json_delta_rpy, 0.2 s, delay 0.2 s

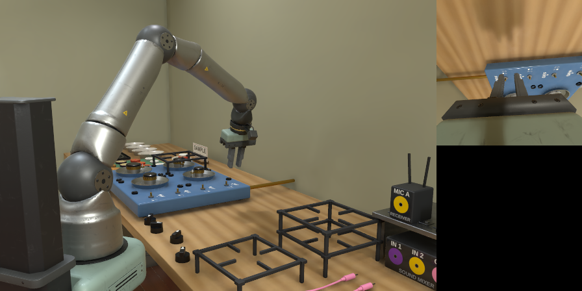R 622 -130 1008, 19 22 -96, -77 64 -1, 21. Base. Camera -657 -598 1307, 91 38 -17, 38 -93 -1

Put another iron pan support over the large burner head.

{"arm": {"position": {"x": -36.8, "y": -47.3, "z": 0.2}, "rotation": {"roll": -3.1, "pitch": 3.0, "yaw": -0.1}}}
